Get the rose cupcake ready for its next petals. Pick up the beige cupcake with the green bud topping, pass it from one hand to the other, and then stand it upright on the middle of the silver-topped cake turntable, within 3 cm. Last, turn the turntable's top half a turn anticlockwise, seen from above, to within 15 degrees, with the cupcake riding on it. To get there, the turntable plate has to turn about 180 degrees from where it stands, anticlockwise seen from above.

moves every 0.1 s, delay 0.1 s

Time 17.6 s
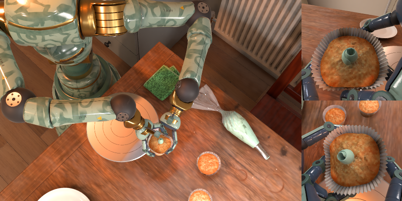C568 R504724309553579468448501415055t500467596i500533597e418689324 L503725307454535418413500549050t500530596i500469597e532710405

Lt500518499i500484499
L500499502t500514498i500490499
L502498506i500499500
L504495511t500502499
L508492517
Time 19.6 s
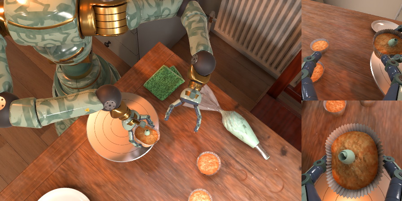C568 R492725317553579468448500415054t500468596i500533597e407688320 L522716320472536411405499530075t500543596i500457597e524714420

R471505520e479499494 L529491494499483499500e504497495
R472507520 L529491494499482500500e503501493
R476509517 L526492495500483500500e504499493
R481512513e488514498 L523493495500486500500e505496493
R488512509e493520500 L519494496500489500500
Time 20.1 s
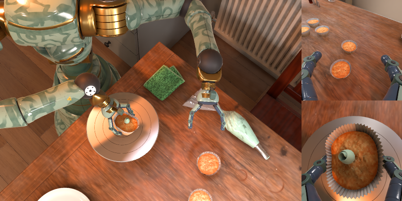C568 R479729326552579467447500415054t500468596i500533597e397690317 L538712317499536407400499500075t500543596i500457597e526713417

R493511506e494518500 L514495498500491500500
R496509503e498514501 L509496499500494499500
R498506502e499512501 L505497500500496500500
L502498500500498500500
hold
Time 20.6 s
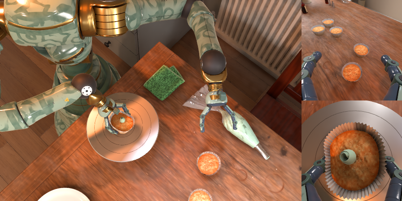C568 R477734327552579467447500415053t500469596i500533597e396697318 L543711316509536407401500490075t500543596i500457597e527712416

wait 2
Rt500487500i500511500
Rt500484499i500513500
Rt500486498i500512499
Rt500497499i500503499
Rt500502501i500499500
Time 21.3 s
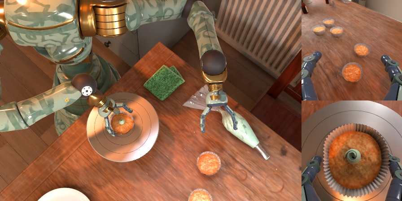C568 R477734327552579467447500415080t500454595i500545597e396697318 L543711316509536407400500490075t500543596i500457597e527712416

Rt500503501
hold
R498499501i500499500
R497497502
R494493503
R490487506
R485480510
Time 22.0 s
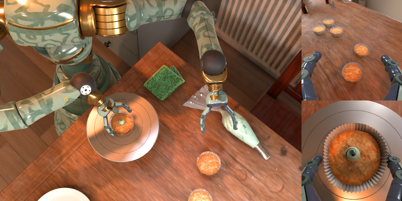C568 R475732328552579467447500415075t500457596i500543597e394696317 L543711316509536407400500490075t500543596i500457597e527712416

R481476513
R479476514
R481479512
R485484509
R490490507
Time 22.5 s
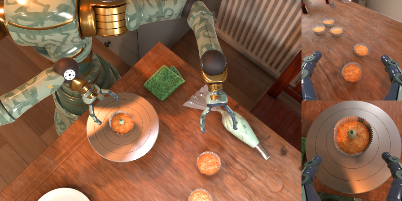C568 R466721333552579467447500415075t500457596i500543597e389690316 L543711316509536407400500490075t500543596i500457597e527712416

R495495504
Re500496500
hold
hold
hold
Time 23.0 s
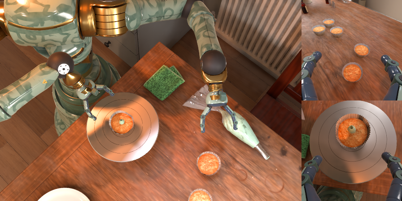C568 R464719335552579467447500415075t500457596i500543597e388689316 L543711316509536407400500490075t500543596i500457597e527712416

R500499504500497501500t500511500i500488500
R501500508501493503500
R503500512501490505500t500510500i500488500
R504501515502488506500t500506500i500488500
R504503515502487507500t500504500i500488500
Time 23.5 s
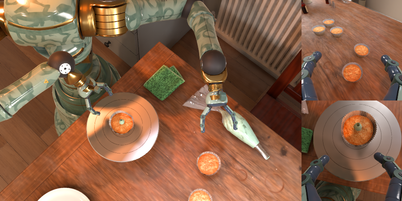C568 R465719338551582474457498410051t500468597i500530597e391688316 L543711316509536407400500490075t500543596i500457597e527712416

R504505514502487507500t500504500i500488500
R504508513502487506500t500506500i500488500
R504510511502487506500t500507500i500488500
R504512509502488506500t500511500i500490500
R503513507502488507500t500512500i500494500
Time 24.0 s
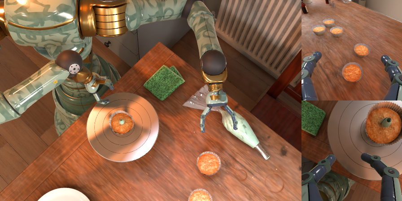C568 R468724345545589489480498402026t500476597i500513597e395689317 L543711316509536407400500490075t500543596i500457597e527712416

R502514505502488506500t500513500i500496500
R501515504502489505500t500505498i500492497e505503501
R500515503501493504500t500514493i500477487
R500514503t500505498i500494497
R500513502t500512495i500487492
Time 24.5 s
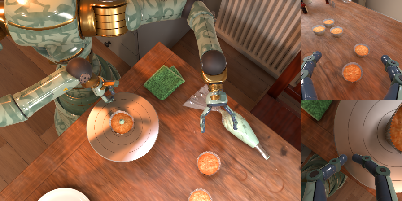C568 R469732347537593499497499400000t500492594i500499593e398691317 L543711316509536407400500490075t500543596i500457597e527712416

R499511501t500505499i500498499
R499508501t500497502i500506503
R499506501t500498502i500508504
R499504501
R499503501
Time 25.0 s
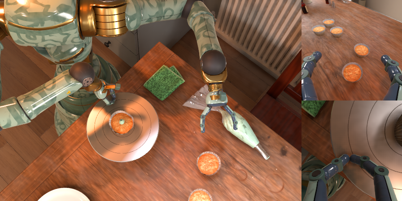C568 R469737347537593499497500400003t500491596i500505596e398694318 L543711316509536407400500490075t500543596i500457597e527712416

hold
hold
R495501499 L499499501
R490501497i500502500
R484501493
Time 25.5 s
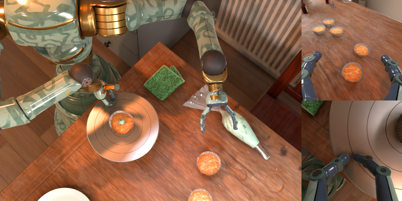C568 R467737347538593499497500400004t500492596i500507596e396694317 L543711316509536407400500490075t500543596i500457597e527712416

R479501488t500500501
R477501481i500502501
R477501475i500499500
R480501470t500505498i500492497
R485501467t500509495i500485493
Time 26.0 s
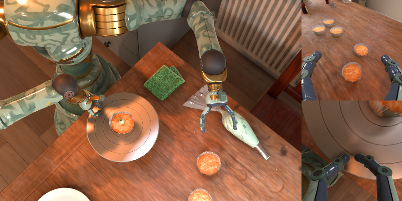C568 R457737336537593499497500400002t500493596i500507596e381694317 L543711316509536407400500490075t500543596i500457597e527712416

R492501465t500506497i500490495e484497502
R497500464t500496502i500505502e492496501
R504499465i500505502
R510500467
R517500470t500496502
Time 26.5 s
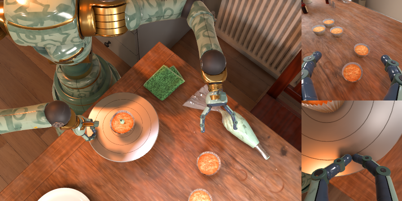C568 R457737317537593499497500400001t500494595i500506596e378693317 L543711316509536407400500490075t500543596i500457597e527712416

R522500474t500496502i500502501
R528501479t500495502i500503501
R531501484
R532501490t500495502i500502501
R531501495
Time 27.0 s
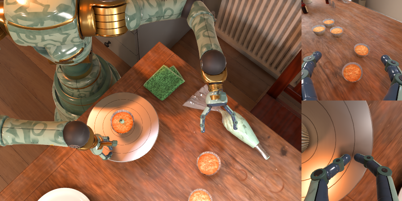C568 R472737306538593499497500400004t500493596i500508596e394694317 L543711316509536407400500490075t500543596i500457597e527712416

R527501500t500495502
R523501504e525499505
R516501505t500495502
R509501504i500501501
R503498503
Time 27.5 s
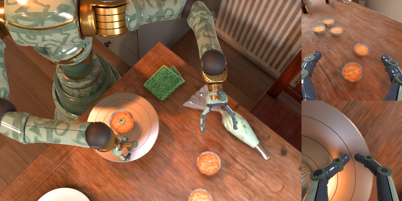C568 R483737306538593499497500400005t500492596i500508597e405694319 L543711316509536407400500490075t500543596i500457597e527712416

R501494503t500495501
R500486502t500496501
R499481502t500502499i500499499
R498487502t500504499
R499495501
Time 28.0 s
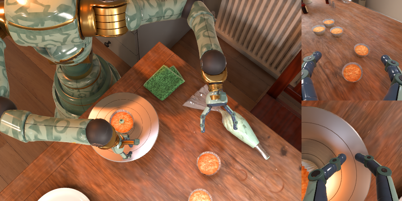C568 R483732307537593498497499400007t500490597i500508597e405691319 L543711316509536407400500490075t500543596i500457597e527712416

hold
hold
R498486502t500494499i500506500
R496472503t500482500i500518500
R492460506t500472500i500529500
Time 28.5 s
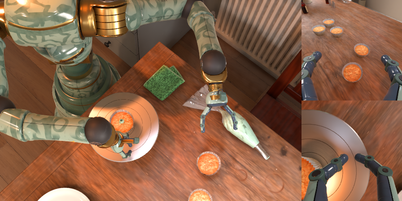C568 R483726307537593498497499400017t500485596i500513597e404688319 L543711316509536407400500490075t500543596i500457597e527712416

R488455510t500468500i500536500e491474499
R484458512t500477500
R483466513
R486477510t500494499
R491486507
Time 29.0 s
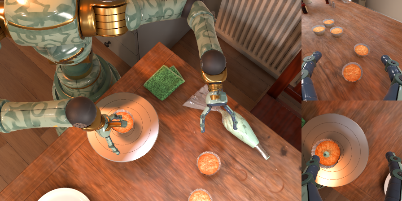C568 R476707312538593498497499400083t500452597i500549597e398678318 L543711316509536407400500490075t500543596i500457597e527712416

R495493504
hold
hold
hold
hold
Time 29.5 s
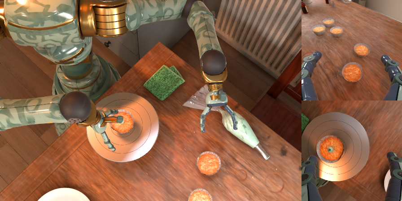C568 R475705313537593498497499400083t500450596i500549597e397677318 L543711316509536407400500490075t500543596i500457597e527712416

hold
hold
hold
hold
hold
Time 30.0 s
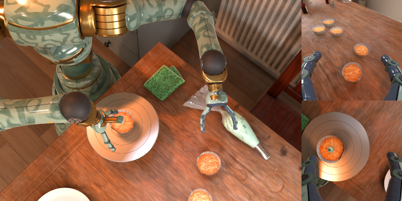C568 R475705313537593498497500400083t500450596i500549597e397677318 L543711316509536407400500490075t500543596i500457597e527712416

done
